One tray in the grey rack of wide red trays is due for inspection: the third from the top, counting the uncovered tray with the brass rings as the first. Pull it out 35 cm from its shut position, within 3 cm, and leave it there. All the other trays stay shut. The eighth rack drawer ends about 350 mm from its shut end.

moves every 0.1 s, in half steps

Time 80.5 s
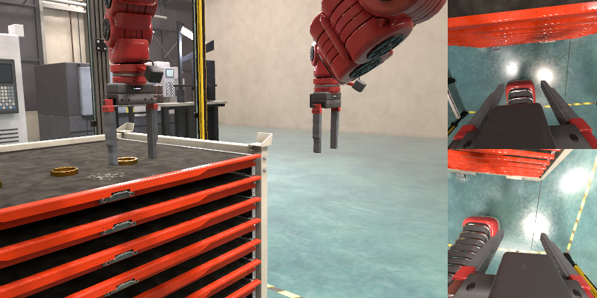C508 R568537503500600500566500575080e567474454 L459531440500600500566500575080e482440401

R500496497 L501498496
R500498497 L501502496
R500508497e497512503 L500510497e500516503
R500522497e499526501 L500522497e499528501
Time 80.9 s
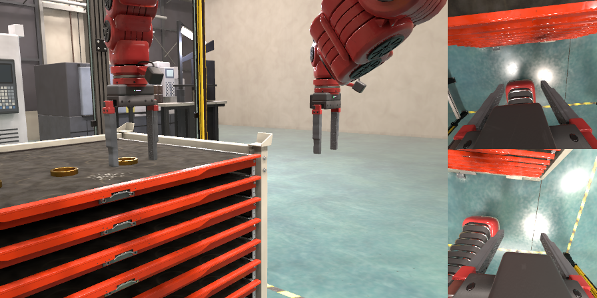C508 R568538503500600500566500575080e567475454 L459532440500600500566500575080e483441401

R498536496e499540501 L500534497e499542501
R500546497e499550501 L500546497e499552501
R501558496e497558500 L500558497e499562504
R501558496e497558500 L501560496e500564503
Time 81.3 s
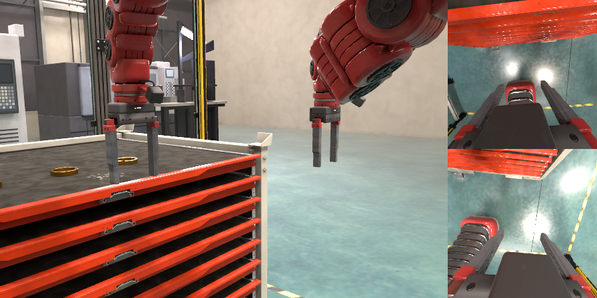C508 R568547503500600500566500575080e567483454 L459541440500600500566500575080e482449401

R500554494e497556500 L501554496e500560503
R500548497e499552501 L501548496e499554501
R501548496e497552503 L500546497e499554501
R500548497e497554503 L500548497e499556501
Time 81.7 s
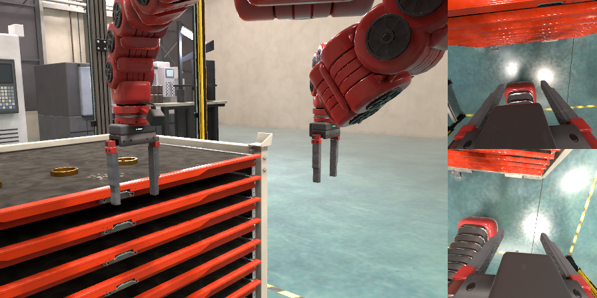C508 R568556503500600500566500575080e567492454 L459550440500600500566500575080e482458401

R500550497e497554503 L500550497e500558503
R500546497e499552501 L500548497e499554501
R501550496e499554501 L501550496e499556501
R501550496e499554501 L501550496e499556501
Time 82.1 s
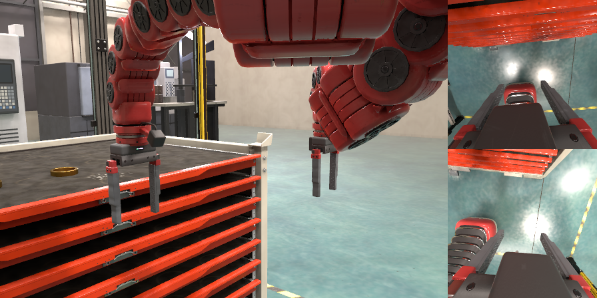C508 R568566503500600500566500575080e567502454 L459560440500600500566500575080e482468401

R500548497e497554503 L501548496e500558503
R500548497e497552503 L500548497e500558503
R500548497e499552501 L500548497e500556503
R500546497e499550501 L500546497e499554501
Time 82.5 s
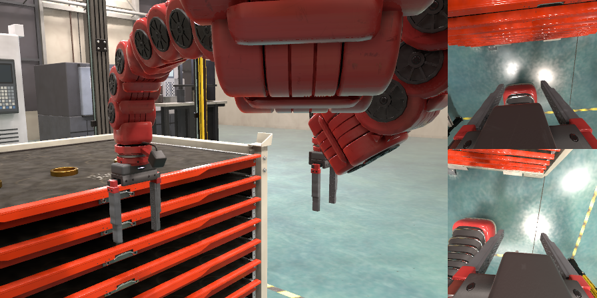C508 R568575503500600500566500575080e567511454 L459569440500600500566500575080e482477401

R500546497e499552501 L500548497e499554501
R500544497e497552503 L500546497e499554501
R500538497e497548503 L500538497e500548500
R500526497e497534503 L500524497e500536500
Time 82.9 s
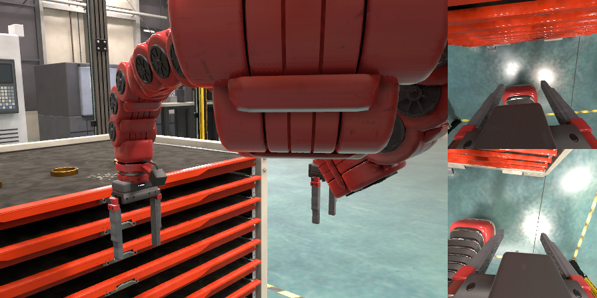C508 R568583503500600500566500575080e567520454 L459577440500600500566500575080e482486401

hold
L501502496
hold
hold
L500500497
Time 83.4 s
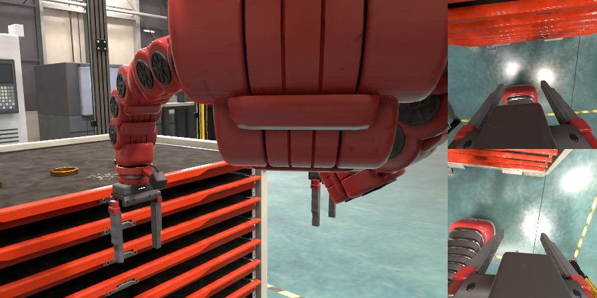C508 R568584503500600500566500575080e567522454 L459578440500600500566500575080e483488401

hold
R498498496
R492502500502504504500
R482508505502508510500e504508504
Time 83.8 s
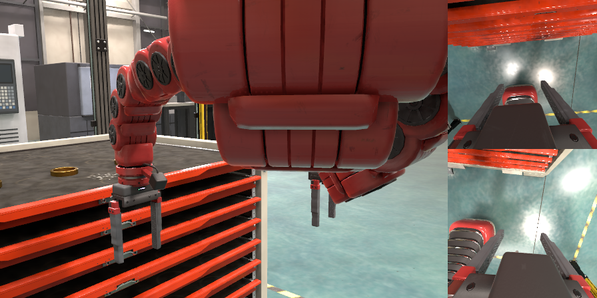C508 R568584503500600500567500574080e566522454 L459578440500600500566500575080e482488401

R463518515504516520500e516520509
R446526521506522527500e522530512
R432530525506526532500e525538509
R429528525505528534500e519536506
